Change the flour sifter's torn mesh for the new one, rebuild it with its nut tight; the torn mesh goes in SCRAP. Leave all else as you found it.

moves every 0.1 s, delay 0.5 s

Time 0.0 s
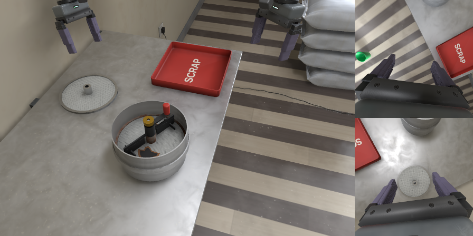C548 R426627440521593471446486417094e455568529 L559614412488599488447504585094e570571508

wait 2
R500499497500501500500
R500498493501503500500
R499497489502504500500
R499496486503505500500
R500495483504507499500e500495487
R501493481504508499500e502494485
R502492478505510500500e499493484
R500490477506511501500e497491483
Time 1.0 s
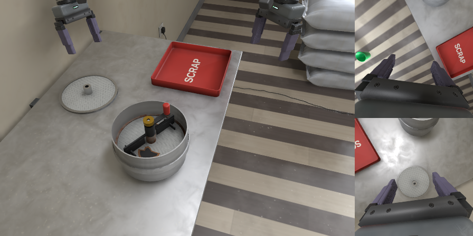C548 R426626438520594471443487418094e455567528 L559614412488599488447504585094e570571508

R501489478507512500500e497490481
R501487478507513500500e497488479
R502485479508514501500e497487479
R502483481508516501500e496486478
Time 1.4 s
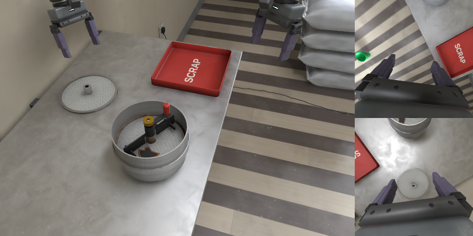C548 R426624431519595474436492424094e454565522 L559614412488599488447504585094e570571508

R502482483508517501500e496485478
R502481486508517501500e497483478
R503479488508518501500e497482478
R502478490508518502500e497481479
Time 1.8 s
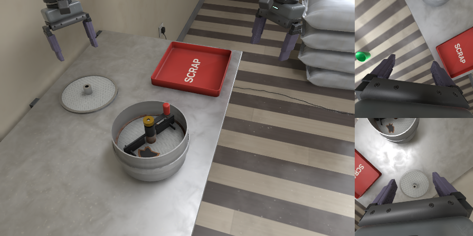C548 R427618420514598483421500439094e453560514 L559614412488599488447504585094e570571508

R502477492507518502500e497481480
R502476493505519502500e498481481
R502476494504519502500e498480482
R502477496504519502500e498480484
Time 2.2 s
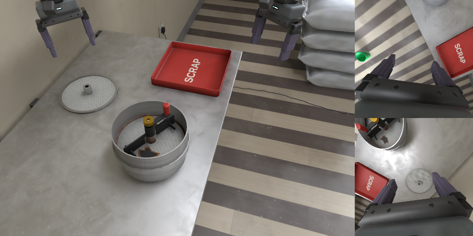C548 R428610413510599493408506462094e451553504 L559614412488599488447504585094e570571508

R501478497503518502500e498481485
R501479497502517502500e499482486
R501480497501516502500e499484488
R500482497500514502500e499485490
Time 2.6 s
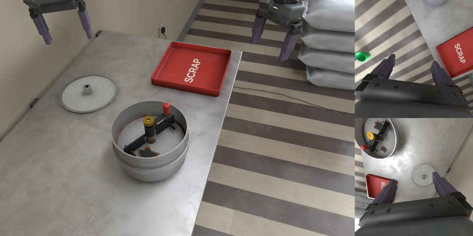C548 R429600409506600500401506490094e450545495 L559614412488599488447504585094e570571508

R500485498500512502500e500487492
R501487498499511502500e500489493
R501490499499509501500e500491495
R500492499500506501500e500493496
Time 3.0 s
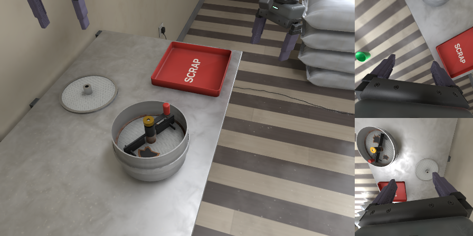C548 R430590407503600502402503518094e450537488 L559614412488599488447504585094e570571508

R499495499500503500500e500495497
R500499500500501500500
hold
R500500500
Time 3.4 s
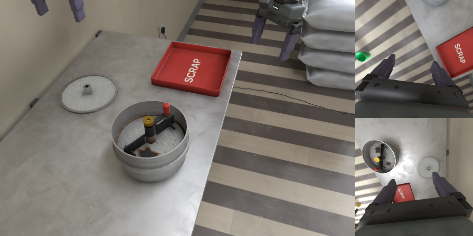C548 R430583406500600500407500536094e450531484 L559614412488599488447504585094e570571508

hold
hold
B501504500
B504514499
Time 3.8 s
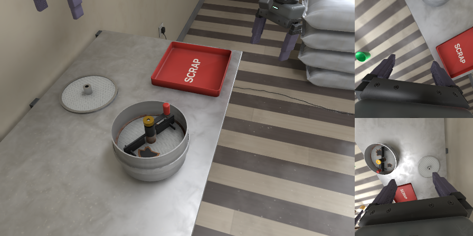C548 R430582406500600500408500540094e450529483 L559614412488599488447504585094e570571508

B507527498
B510539497
B512548497
B513554497
B515558496
B515559496
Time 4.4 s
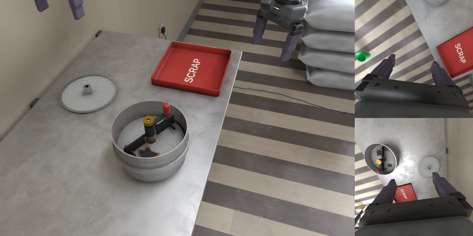C548 R431582405500600500408500540094e452529482 L560615411488599488447504585094e572571507

B514557496
B513552496
B512544497
B509535498
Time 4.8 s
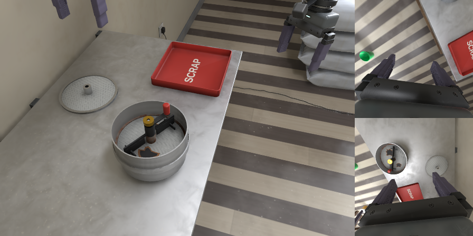C548 R448582395500600500409500541094e469529472 L577614400488599488448504585094e589571496

B506523499
B502511499
hold
hold
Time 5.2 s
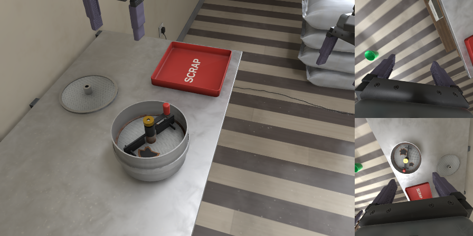C548 R469582382500600500409500542094e490529459 L598614385488599488449504586094e611571481

hold
hold
hold
hold
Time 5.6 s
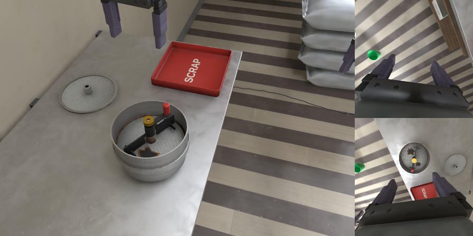C548 R478582376500600500409500542094e500529453 L608614378488599488449504586094e621571474

R500502500 L500502500
R500506500e500506500 L500506500e500506500
R500511500e499512500 L500511500e500512500
R500516500e499517500 L500516500e500517500
R500520500e500519500 L500520500e500519500
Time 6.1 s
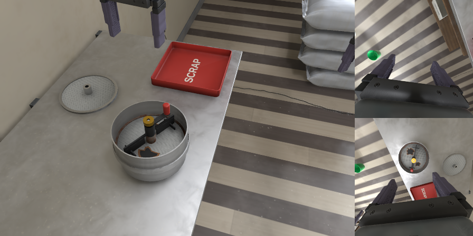C548 R478582376500600500409500542094e500529453 L607614379488599488449504586094e620571475

R500524500e502521500 L500524500e499520501
R500524500e502520500 L500524500e499520501
R500522500e501520500 L500522500e500520500
R500520500e500520500 L500520500e500520500
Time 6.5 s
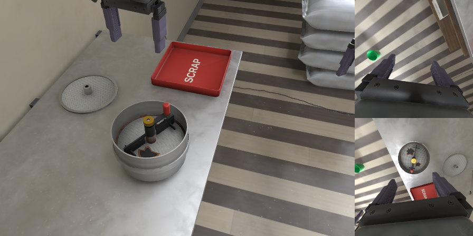C548 R478584376500600500409500542094e500532453 L607617379488599488449504586094e620574475

R500520500e500520500 L500520500e500520500
R500519500e500520500 L500519500e500520500
R500519500e500520500 L500519500e500520500
R499519500e499519500 L500518500e500520500
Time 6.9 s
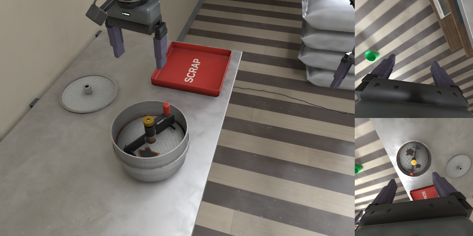C548 R478595376500600500409500542094e500541453 L607627379488599488449504586094e620583475

R500520500e500520500 L500520500e500520500
R500520500e500520500 L500521500e500520500
R500519500e500520500 L500519500e500520500
R500519500e500520500 L500518500e501520500
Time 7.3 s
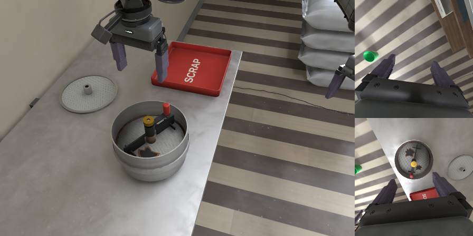C548 R478605376500600500409500542094e501550453 L607638379488599488449504586094e620592475

R500520500e500520500 L500520500e500520500
R500520500e500520500 L500521500e500520500
R500520500e500520500 L500520500e500520500
R500520500e500520500 L500520500e500520500
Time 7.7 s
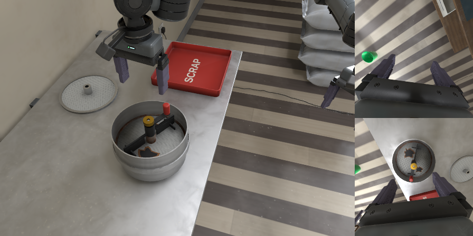C548 R478614376500600500409500542094e501559453 L607647379488599488449504586094e620601475

R500519500e500520500 L500519500e500520500
R500518500e500519500 L500518500e501520500
R500516499e499519500 L500516500e501520499
R500512500e497516500 L500512500e501518499
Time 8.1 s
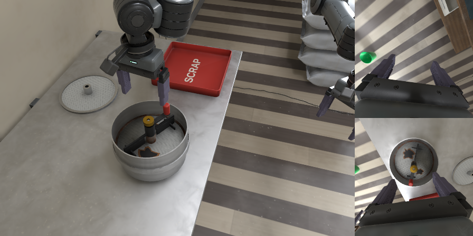C548 R478623376500600500409500542094e500568453 L607656379488599488449504586094e620610475

R500507500e498509500 L500507500e501510499
L500502500e500503500
hold
hold
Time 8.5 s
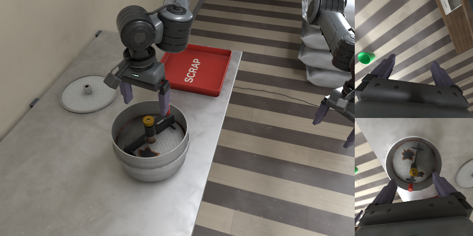C548 R478630376500600500409500542094e500577453 L607663379488599488449504586094e620619475

hold
R500507501500499500460
R500514501500499500460
R500520501500499500460
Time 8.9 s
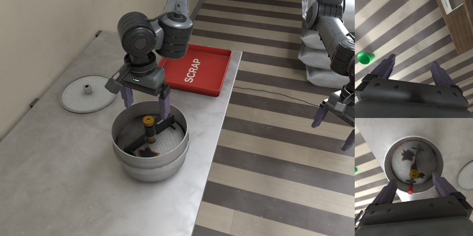C548 R478634376500600500409500542094e500581453 L607666379488599488449504586094e621624475

R500523500
R501520500500499500460
R500513500500499500460
R499508500499500500460
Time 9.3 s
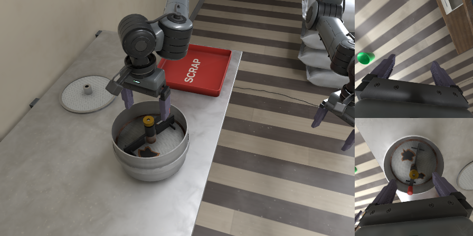C548 R478636376500600500409500541094e500582453 L607666379488599488449504586094e620624475

R500505500
hold
hold
hold
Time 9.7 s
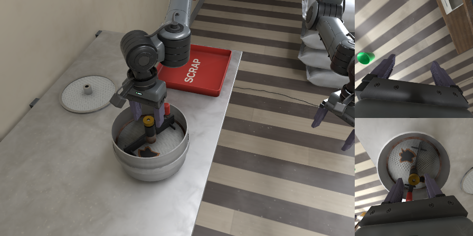C548 R478644377500600501408500540048e503584454 L607667379488599488449504586094e620624475

R500502500500477500500 L493496499499500501460
R500502500500455500500 L485492498497500501460
R500502500500447500500 L477489496495500502460
R500502500500445500500 L473487496495499503500
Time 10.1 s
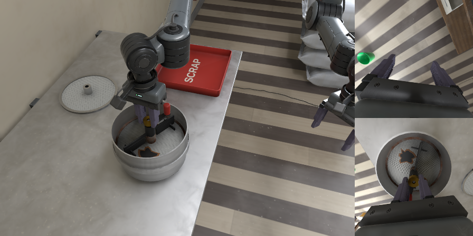C548 R478646377500600500408500540027e504584454 L607667379488599488449504586094e620623475

R500502500500445500500 L470485495495499503460
R500502500500446500500 L470485495494500503460
R500502500500446500500 L470485495494500503472
R501502501500446500500 L470485496494500503500
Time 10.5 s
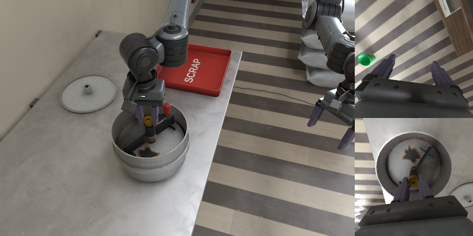C548 R478645377500600500400500498027e503587456 L602664378487598485449506586094e620623475

R501502501500446500500 L470484495494500503500
R501502501500446500500 L470485496494499503500
R501502501500446500500 L470485496494499503500
R501502501500446500500 L470485496494500503500
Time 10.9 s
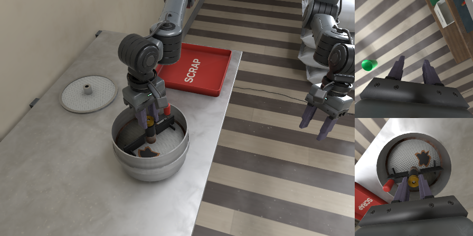C548 R478645376500600500434500425027e500593461 L589658376482596476448511585041e617623475

R501502501500446500500 L470485496494500503500
R501502501500446500500 L470485496495500503500
R501502501500446500500 L470485496495500503500
R501502501500446500500 L470485497494500503500
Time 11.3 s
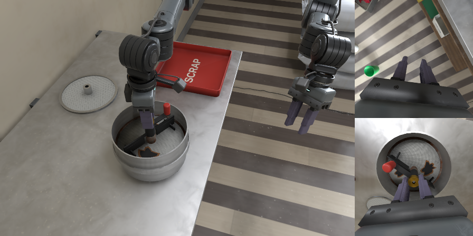C548 R478645376500600500510500401027e499596464 L575651374479592468447517583035e616623474

R501502501500446500500 L471485496494500503500
R500502501500446500500e493492495 L472486496495500503500
R500502502501446500500 L476488497495500502500
R500502502501446500500 L483491499496499502500
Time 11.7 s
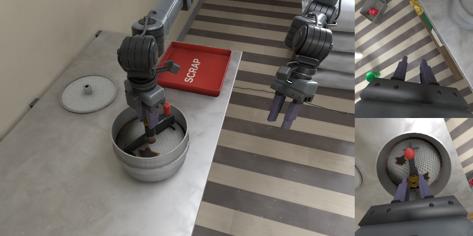C548 R478645376500600500573500432027e498597464 L563645372475588461446521581035e615622471

R500502501500446500500 L492495499
R500502501500446500500
R500502501501446500500
R500502501500446500500
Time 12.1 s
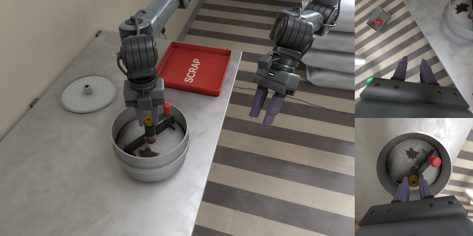C548 R478645376500600500598500517027e496594463 L548638370471583452445526579035e612621466

R500502501500445500500
R500502501500446501500
R500502501500446500500
R500502501500446500500
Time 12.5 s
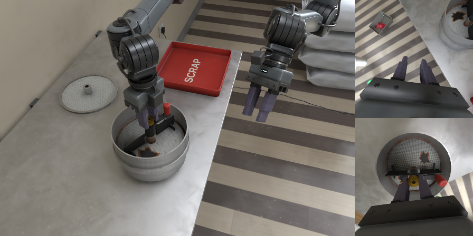C548 R478645376500600500554500584027e492589460 L545636370470581450443527578035e611620465

R500502501500446500500
R500502501500449500510
R500502501500464500500 L500500501
R500502500500479500500
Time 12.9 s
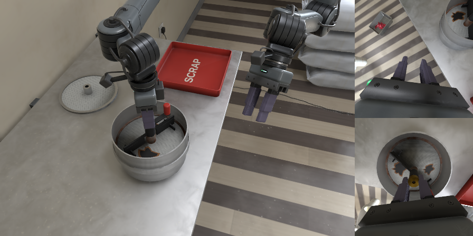C548 R478645376500600500485500599027e487581456 L545636370470581450443527578035e611620465

R500502500500490500500
hold
hold
R499500500
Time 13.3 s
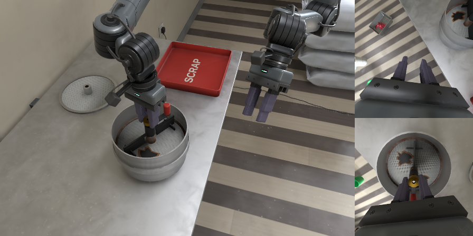C548 R478645376500600500414500552027e484574454 L545636370470581450443527578035e611620465

hold
hold
hold
R500500500500523500500e502508503 L500500500493519488500
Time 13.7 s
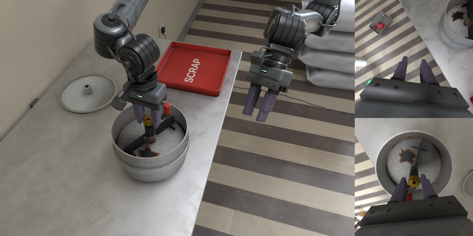C548 R478646377500600500408500540037e484572453 L545636370470581450443527578035e611620465

R500500500500546500500 L500500500486538477500
R501501500500553500500 L501500499484543474500
R500500500500553501500 L500500500484543474500
R500500500500553501500e508517506 L499500500484543474500e514499491
R500500500500553500500 L500500500485544473500
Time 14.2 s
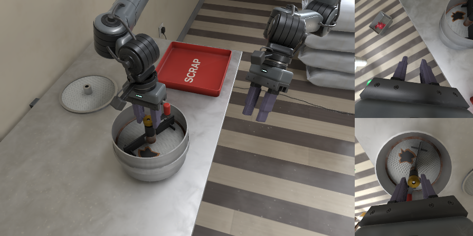C548 R478646377500600500408500540037e484573453 L545636370470581450443527578035e611620465

R500501500500553500500 L501500500485544473500
R499500500500553500500 L499500500484543474500
R500500500500553500500 L500500500484543474500
R501500500500553500500 L500500500485543474500
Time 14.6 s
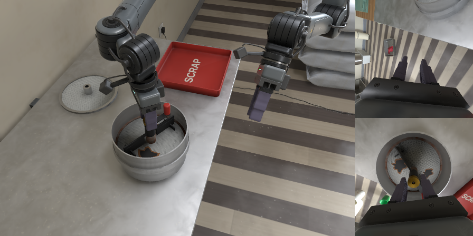C548 R478646377500600500461500592037e485578455 L545636370471581450513556582035e618620462

R500500500500553500500 L499500500485543474500e507493483
R500500500500553500500 L499500500484544474500
R501500500500552501500 L500500500485543474500
R500501500500552501500 L500500501485543474500
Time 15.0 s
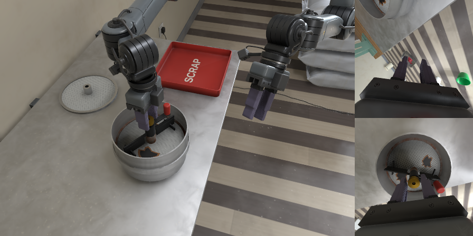C548 R477646377500600500541500591037e490586458 L545636370471581450579550536035e623619457

R499500500500553500500 L499500500484543474500e511484472
R500500499500553500500 L500500500484543474500
R501500499500552500500 L500499499485543473500
R500500500500552500500 L500500500485543473500
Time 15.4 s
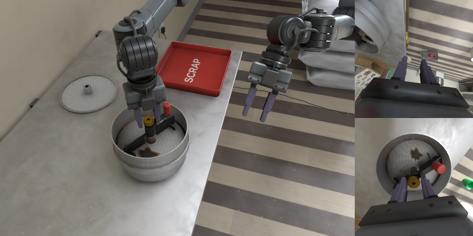C548 R478646377500600500598500521037e495592462 L545636370470581450590507458035e627616449

R499500501500553501500 L499500500484543474500
R500500500500553501500 L500500500484543474500
R501500500500553500500 L500500500485543474500
R500500499500553500500 L500500500485543474500
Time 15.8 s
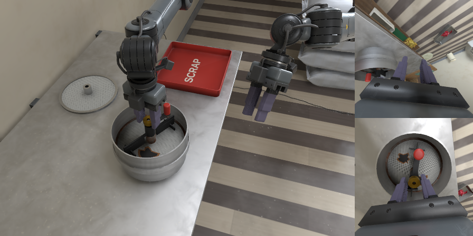C548 R478646376500600500582500443037e497596464 L545636370470581450539462416035e633609437

R499500499500553500500 L500500500484543474500
R500500500500552500500 L500500501484543474500
R500500501500552500500 L499500501484543474500
R500500500500553501500 L499500500484543473500
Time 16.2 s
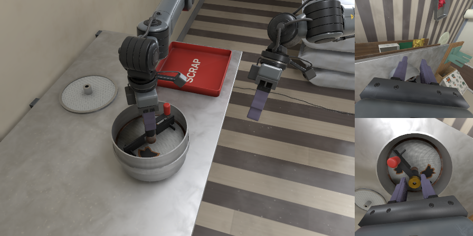C548 R478646377500600500514500401037e498597465 L545636370470581450462442428035e638598425

R500500500500553501500 L499500500484543473500
R500500500500552500500 L500500500486540476500
R500500500500553500500 L501500500491525485500
R500500500501550500479 L500499500497509495500
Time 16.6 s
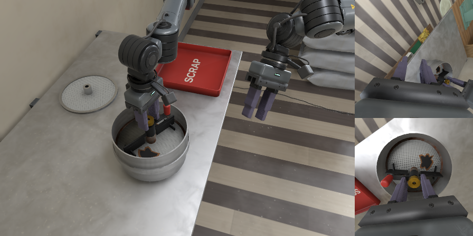C548 R478646377501600500437500422037e500595462 L545636370470581450410459486035e641587416

R500499500501536500500e504489492
R500499500500520500500 L500500500
R500500501500508500500
hold
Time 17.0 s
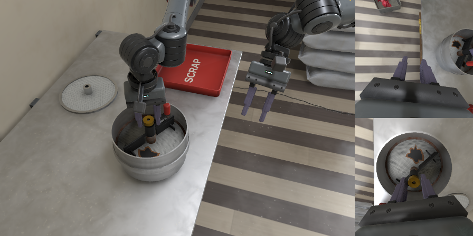C548 R478646377500600500400500493037e502590458 L545636370471581450412498548035e641576410

R500501500500500500500
hold
hold
hold
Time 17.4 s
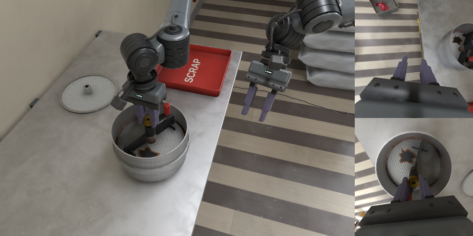C548 R478646376500600500408500540027e503585455 L545636370470581450414500551035e642575410

R500501500500477500500
R500500500500454500500
R500500500500447500500
R500500500500446500500
R500500500500446500500
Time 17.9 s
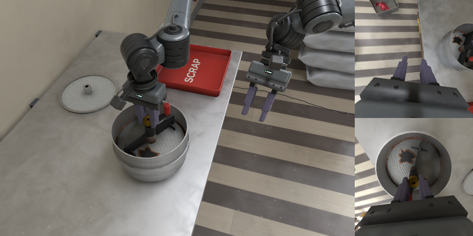C548 R478646376500600500409500540027e504585454 L545636370470581450414500551035e642575410

R500501500500447500500
R500501500500447500500
R501501501500447500500
R501501501500446500500
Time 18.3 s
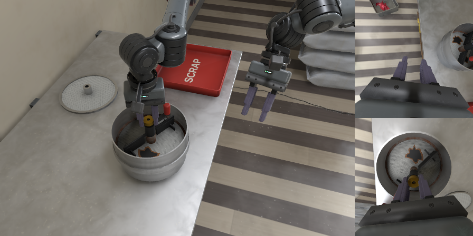C548 R478646376500600500403500477027e502589458 L545636370470581450414500551035e642575410

R501500501500447500500
R501500501500447500500
R501500501500447500500
R501500501500447500500
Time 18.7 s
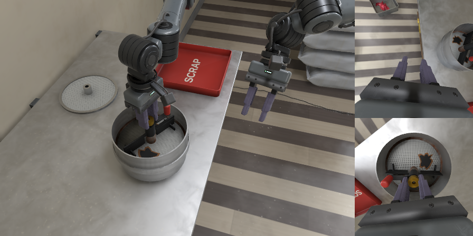C548 R478646376500600500451500413027e500594462 L545636370470581450414500551035e642575410

R500500501500447500500
R500500501500447500500
R500500501500447500500
R500500501500447500500
